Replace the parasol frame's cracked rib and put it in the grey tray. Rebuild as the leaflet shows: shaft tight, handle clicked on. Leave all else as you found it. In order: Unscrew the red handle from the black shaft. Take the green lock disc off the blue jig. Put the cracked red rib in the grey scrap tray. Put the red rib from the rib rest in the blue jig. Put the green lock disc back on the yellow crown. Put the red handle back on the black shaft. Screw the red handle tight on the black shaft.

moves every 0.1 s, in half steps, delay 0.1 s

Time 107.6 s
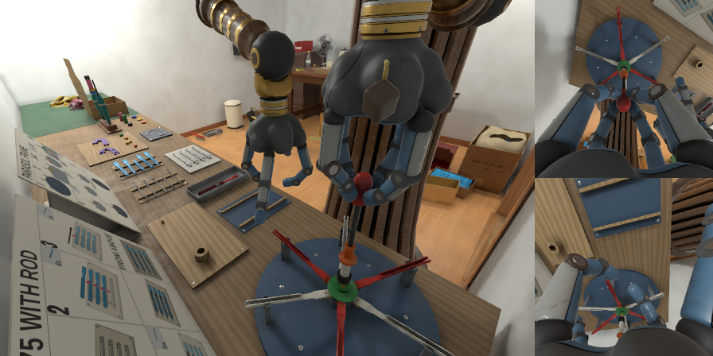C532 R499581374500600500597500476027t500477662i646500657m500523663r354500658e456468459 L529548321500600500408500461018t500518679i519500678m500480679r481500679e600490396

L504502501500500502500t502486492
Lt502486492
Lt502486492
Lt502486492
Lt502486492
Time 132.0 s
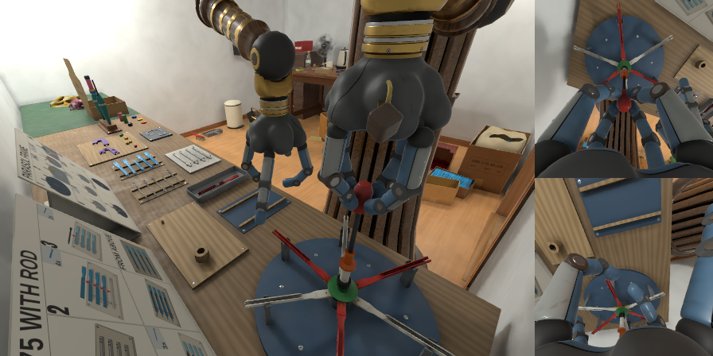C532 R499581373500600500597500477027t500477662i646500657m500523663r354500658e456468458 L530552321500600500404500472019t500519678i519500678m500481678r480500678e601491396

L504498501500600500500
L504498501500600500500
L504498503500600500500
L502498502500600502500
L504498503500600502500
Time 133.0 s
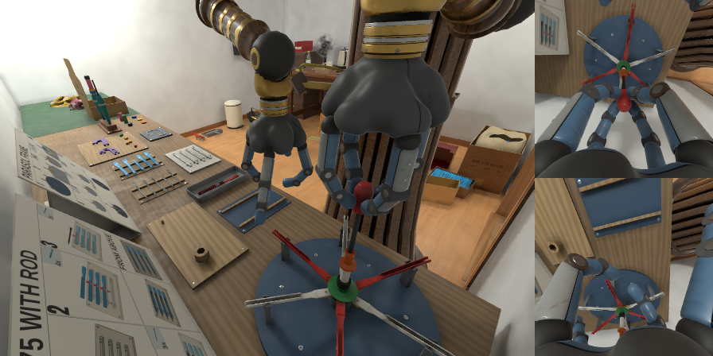C532 R499581373500600500597500477027t500477662i646500657m500523663r354500658e456468459 L530552321500600500504500600019t500519678i519500678m500481678r480500678e608492390

L504498503500600500500
L504498501500600500500
L504498501500600500500
L502498500500600500500
L504498501500600500500
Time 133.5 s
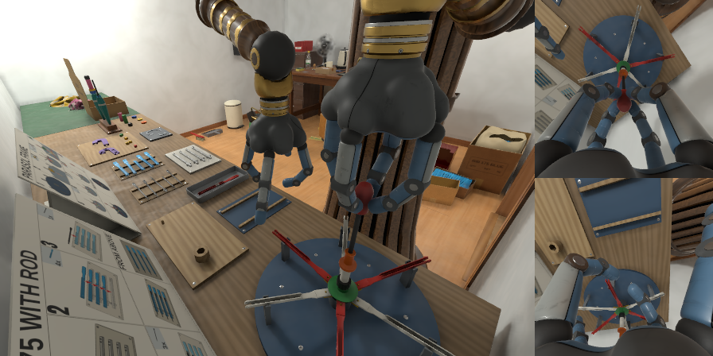C532 R499581373500600500597500477027t500477662i646500657m500523663r354500658e456468459 L530552321500600500584500554019t500519678i519500678m500481677r480500678e611492387

L504498503500598500500
L504498503500598500500
L502498500500600500500
L502498500500600500500
L504498501500600500500
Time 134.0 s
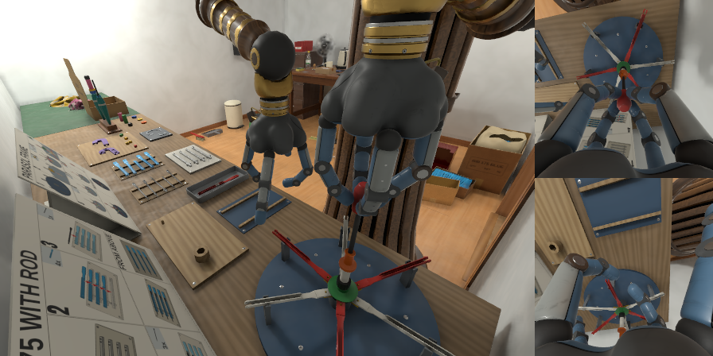C532 R499581373500600500597500477027t500477662i646500657m500523663r354500658e456468459 L530552321500600500593500463019t500519678i519500678m500481677r480500678e613492383

L504498503500600500500
L502498502500600500500e500496490
L502498500500600500500
L504498501500600500500t500488493i481501489m500517490r520499488
L504498501500600500500t500494497i491501495m500509496r510499495
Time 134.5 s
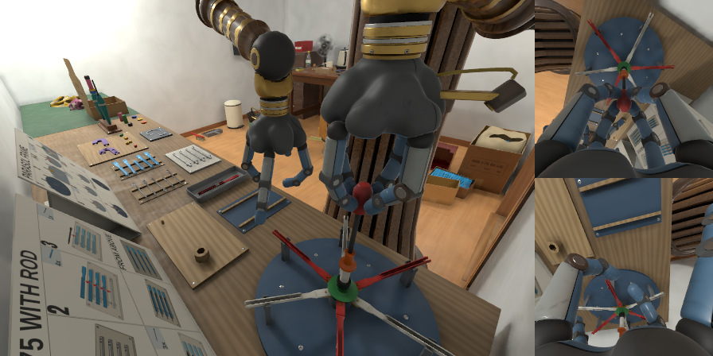C532 R499581373500600500597500477027t500477662i646500657m500523663r354500658e456468459 L530552321500600500524500403019t500519678i519500678m500481677r480500678e615492380

L504498503500600500500t500501500i500499500m500500501r500500501
L504498503500580500500i501500500m500499500r499500500
L504498501500540500500t500501500i501500500m500499500r498500500
Lt500502499i501500499m500498499r498500499
Li502500499m500498499r498500499
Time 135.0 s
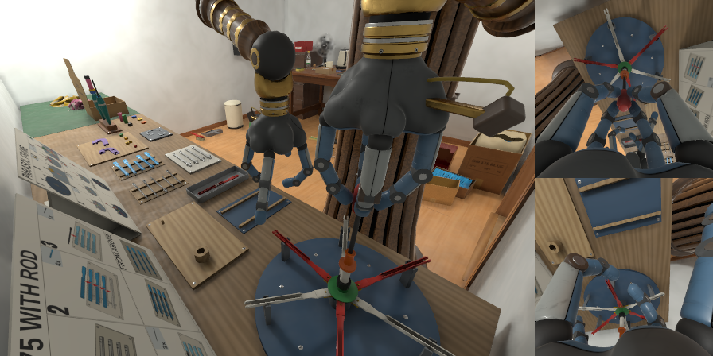C532 R499581373500600500597500477027t500477662i646500657m500523663r354500658e456468459 L530552321500600500468500405024t500522678i521500678m500478678r478500679e617491378

Lt500502500
Lt500501500r499500500
L504498503500470502500
L502498502500428502500
L502500502500406500500
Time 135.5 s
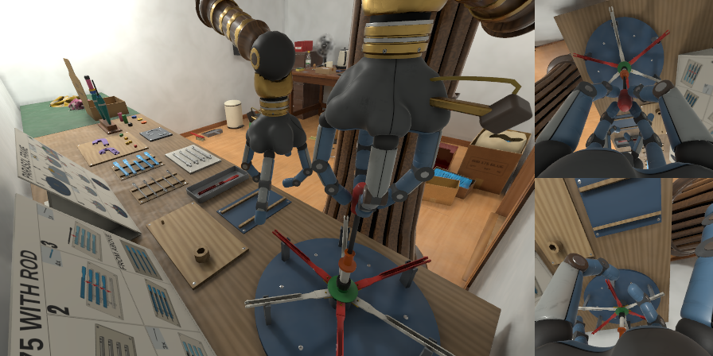C532 R499581373500600500597500477027t500477662i646500657m500523663r354500658e456468459 L530552321500600500494500400027t500524678i523500678m500477677r476500678e616492379

L502500500500400500500i501500500r499500500
L504498501500400500500t500500501
L504496501500400500500t500501501i501500501m500499501
L502498502500400500500i502500501r499500501
L502498502500400500500t500501500m500499501
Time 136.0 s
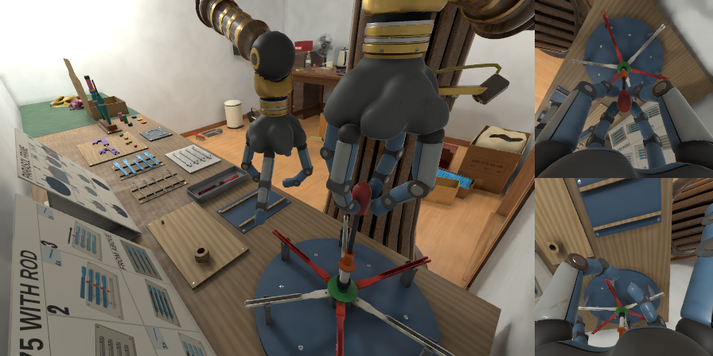C532 R499581373500600500597500477027t500477662i646500657m500523663r354500658e456468459 L530552321500600500578500437029t500524678i524500678m500476678r475500678e614492383

L502498502500402500500m500499500
L502498500500402500500m500499500
L504500501500400498500
L504498501500400500500
L502498502500400500500
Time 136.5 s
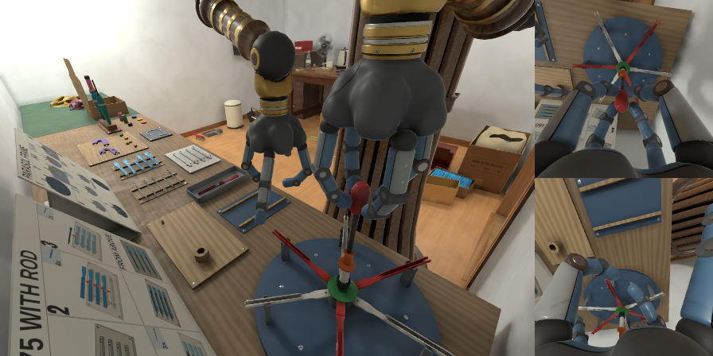C532 R499581373500600500597500477027t500477662i646500657m500523663r354500658e456468459 L530552321500600500596500527030t500525678i525500679m500475678r475500679e611492385

L502498502500400500500
L502498500500402500500t500501501
L502498500500402500500
L504498501498400500500e482496513
L504498501498400500500
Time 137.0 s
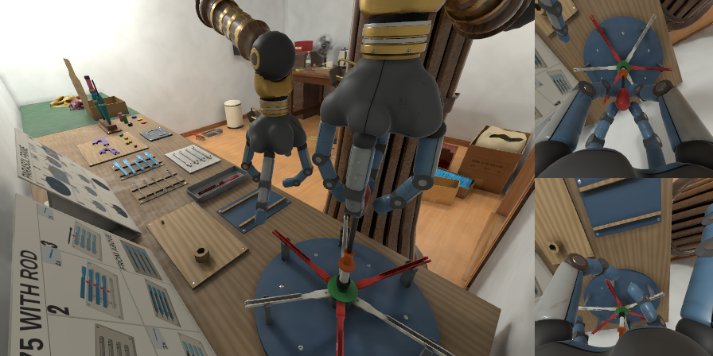C532 R499581373500600500597500476027t500477662i646500657m500523663r354500658e456468458 L530552321500600500534500594031t500526679i525500679m500475678r475500679e608492389

L502498502500400500500
L502498502500400500500
L504498503500400500500
L504498501500402500500
L502498500498402500500
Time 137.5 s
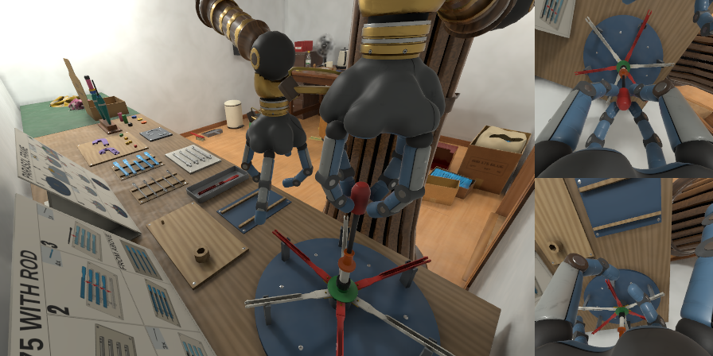C532 R499581373500600500597500477027t500477662i646500657m500523663r354500658e456468458 L529552321500600501444500583031t500526679i525500679m500475678r475500679e605491392

L502498502498400500500
L504500503500400500500
L504498503500400500500
L504498501498400500500t500495500i496500500m500503501r505500500
L502498500498400500500t500494500i495500500m500504501
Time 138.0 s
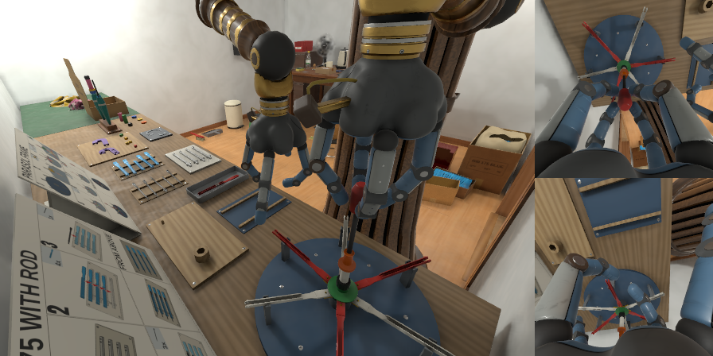C532 R499581373500600500597500477027t500477662i646500657m500523663r354500658e456468458 L529552321500600500400500502030t500525679i525500679m500475679r475500679e603491395

L502498502500410500500t500494500i495500500m500505500r506500500
L504498503500448500500t500494500i495500500m500506500r506500500
Lt500498499i499500499m500502499r502500499
Lt500493495i490500494m500510494r510500494
L502500500500500500500t500488492i482500489m500518489r518500489
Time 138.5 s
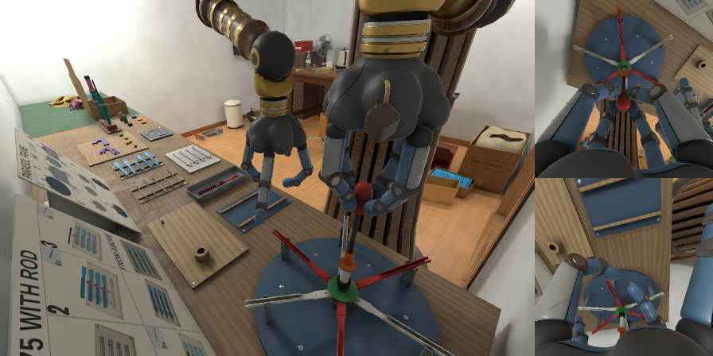C532 R499581374500600500597500477027t500477662i646500657m500523663r354500658e456468458 L529552321500600501408500460021t500519679i521500679m500479679r480500679e601491396

Lt500484491i478500487m500523487r522500487
Lt500485492
Lm499521488r521501488
L504496503500530502500
L504498503500572502500i479499488
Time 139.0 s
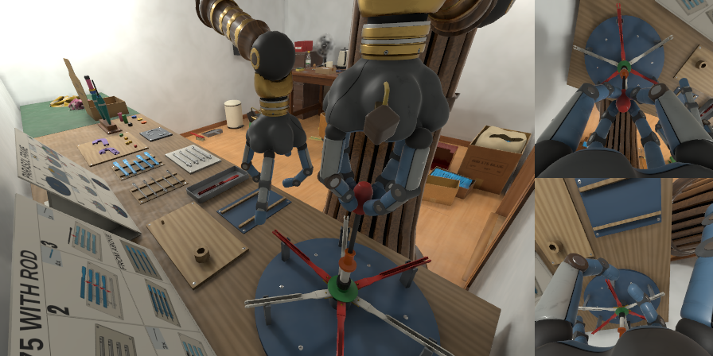C532 R499581373500600500597500477027t500477662i646500657m500523663r354500658e456468458 L529552321500600501405500468019t500518678i520500678m500480678r481500678e601491396

L504498501500596500500
L504498499500602500500
L504498501500602500500
L504498503500600500500
L504498503500600502500
